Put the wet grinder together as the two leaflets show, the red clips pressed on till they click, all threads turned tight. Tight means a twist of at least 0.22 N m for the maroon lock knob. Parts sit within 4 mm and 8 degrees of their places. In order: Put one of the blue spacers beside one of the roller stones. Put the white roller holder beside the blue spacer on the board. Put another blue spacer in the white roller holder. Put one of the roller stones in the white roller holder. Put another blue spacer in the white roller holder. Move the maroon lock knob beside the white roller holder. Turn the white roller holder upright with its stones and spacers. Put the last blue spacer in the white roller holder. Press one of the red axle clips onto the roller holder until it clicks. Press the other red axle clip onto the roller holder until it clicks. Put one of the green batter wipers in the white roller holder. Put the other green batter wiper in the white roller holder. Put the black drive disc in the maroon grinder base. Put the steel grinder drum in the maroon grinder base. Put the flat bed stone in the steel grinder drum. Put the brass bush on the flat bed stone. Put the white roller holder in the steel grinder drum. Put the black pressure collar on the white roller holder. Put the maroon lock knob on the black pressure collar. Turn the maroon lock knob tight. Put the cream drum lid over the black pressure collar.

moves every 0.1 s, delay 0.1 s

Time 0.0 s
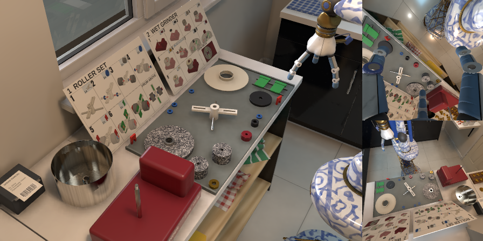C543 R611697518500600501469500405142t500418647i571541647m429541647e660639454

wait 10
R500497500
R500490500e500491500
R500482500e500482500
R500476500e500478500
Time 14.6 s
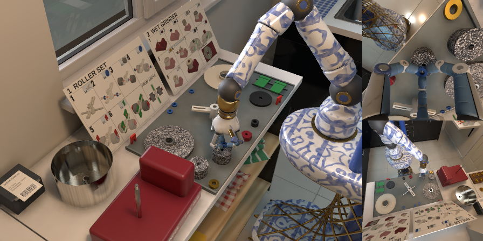C543 R540759496500600500405500531019t500481632i515508633m485508632e589643531

hold
hold
R498503501
R497507502
R497510502499500500500
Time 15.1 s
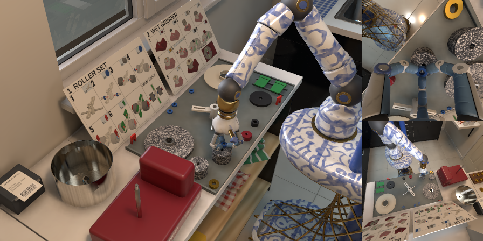C543 R539761496500600500405500531019t500481632i515508633m485508632e588644532

R498510501
R499509500
R500507500
R500504500
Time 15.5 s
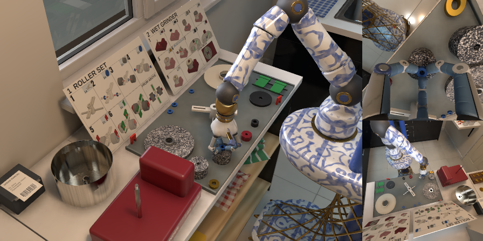C543 R538764496500600499405500531019t500481632i515508633m485508632e586646532

hold
R500500500
hold
Rt500501499i497499498m503498498
Ri499500499m501499499
Rt500499500i501500500m499500500
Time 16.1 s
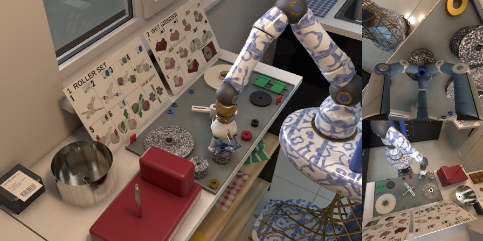C543 R538765496500600499405500531019t500481632i515508633m485508632e585646532

Rt500499500i501501500m499501500
Rt500498500i502501500m498501500
Rt500497500i502501500m498501500
Rt500494500i506504500m495503500
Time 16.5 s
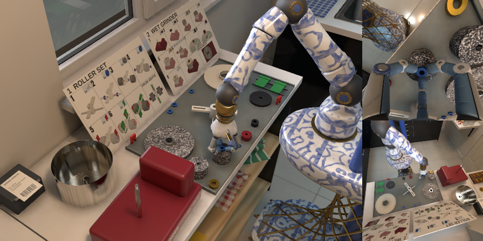C543 R538765496500600499405500531023t500479632i517509633m483509633e585646532

Rt500493500i508505500m493505500
Ri506504500
hold
Ri501501500
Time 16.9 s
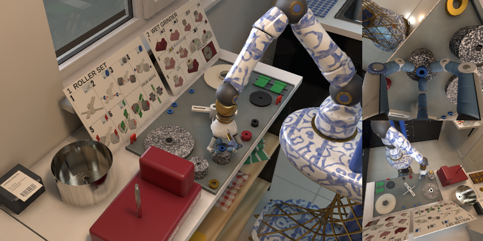C543 R538765496500600499405500531038t500472632i524513633m477513633e585646532

hold
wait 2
R500492500t500498501i502502500m498501500
R500484502500499500500t500496501i504502500m497502500
R500475511500494500500m497502500
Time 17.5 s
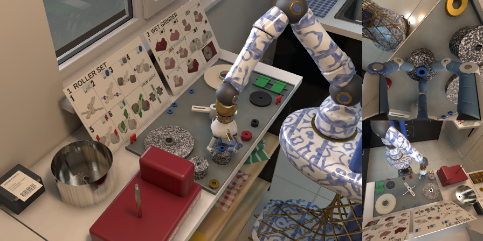C543 R538764496500600499405500531041t500471632i524514633m475514633e586646532

R499469521500487500500t500498500i502501500
R498470532500480500500
R498475538500476500500e522497526
R498480540500475500500
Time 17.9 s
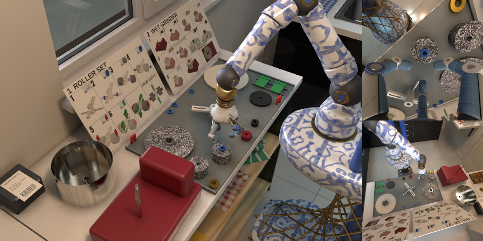C543 R538752505500600499401500514047t500468633i528516633m472516633e595641537

R498485541500475500500
R498491541500474500500
R497495541500474500500
R498499541501474501500
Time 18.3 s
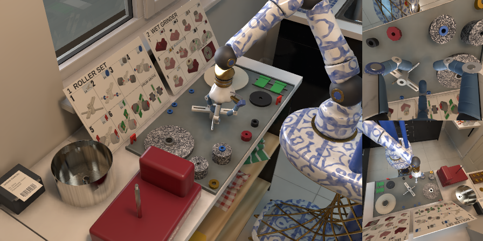C543 R537746522500600499403500476047t500468633i527516633m472516633e602642548

R498501540501474501500
R499503540501474500500e508515526
R498506539500475500500
R498511535500478501500
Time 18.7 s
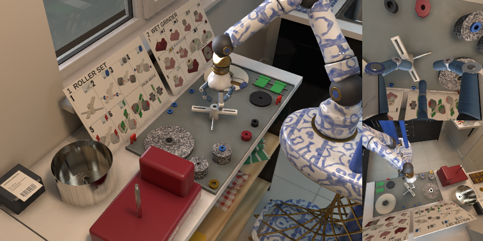C543 R536746539500600500419500441048t500468633i527516633m472516633e607647559

R499515529501481501500
R499516517501488500500
R500515507
R500510501
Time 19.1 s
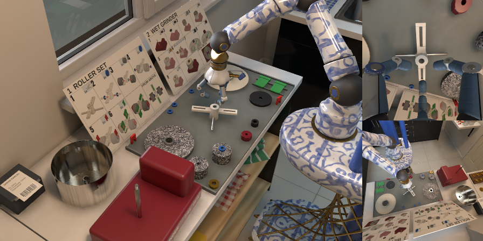C543 R536751551500600499438500422048t500468633i527516633m472516633e608654567

R500505500501500501500
hold
R500500499500500500500
hold
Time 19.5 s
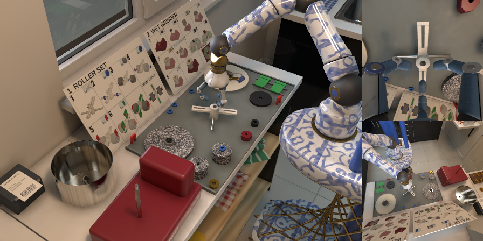C543 R536754552500600500439500421048t500468633i527516633m472516633e607655567

hold
hold
R501505500
R501511500
R500517500
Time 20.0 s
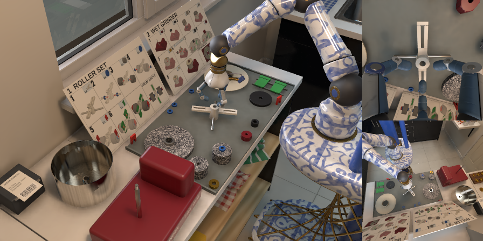C543 R536755552500600500439500421048t500468633i527516633m472516633e606655567

R500520500
R500517500e495510505
R501511500
R501506500
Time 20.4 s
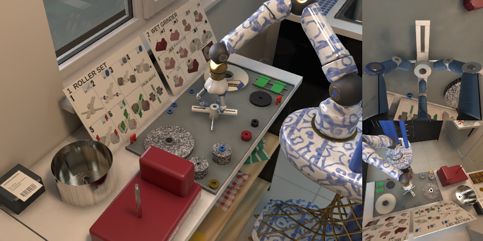C543 R536763552500600500439500421048t500468633i527516633m472516633e604659569

R500503500
hold
hold
hold
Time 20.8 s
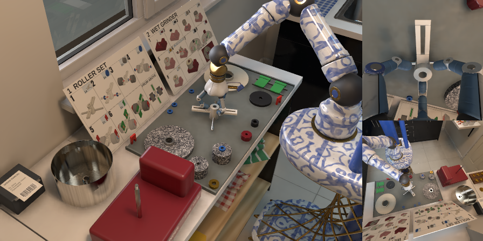C543 R536764552500600500439500421048t500468633i527516633m472516633e603660569

Rt500505500i495497500m505497500
Rt500511500i490494500m509494500
Ri489494500m511494500
Rt500505500i495497500m505497500
Rt500499499i499500499m501500499
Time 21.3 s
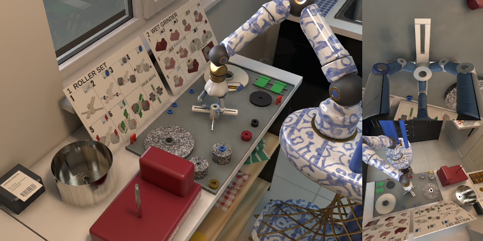C543 R536764552500600500439500421031t500477634i520511634m479512634e603660569

Rt500506495i490495493m510495493
Rt500513491i481490486m518490486
Rt500517489i477487481m523487481
Rm522488483
hold
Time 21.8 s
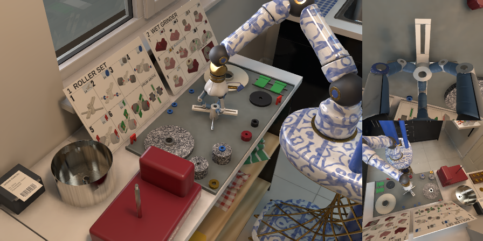C543 R536765552500600500439500421029t500477632i519511632m480511632e603660569

Rm522488484
Ri478487482
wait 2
R500495500
R500488500
R502479499499500499500
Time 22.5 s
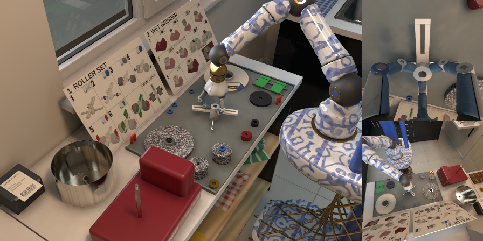C543 R536763552500600500439500421029t500477632i519511632m480511632e604659569

R506472496497499497500
R514470490494498493500
R525472481489497488500
R532476475484496484500e508506510
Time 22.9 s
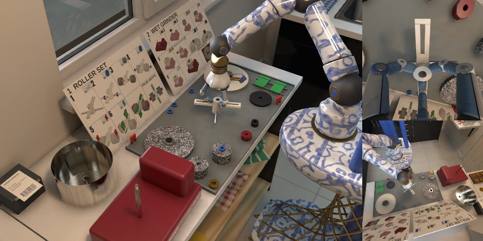C543 R539753549505600496440500420029t500477632i519511632m480511632e607655568

R534479471481495483500e505513513
R533483469478495483500
R530486468477496485500
R525488467476498487500
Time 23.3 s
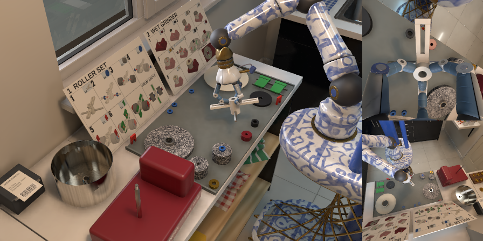C543 R554744537528592472444492418029t500477632i519511632m480511632e610659572

R520488467475499489500
R514489468474500491500
R509489470473502493500
R503489472473504496500
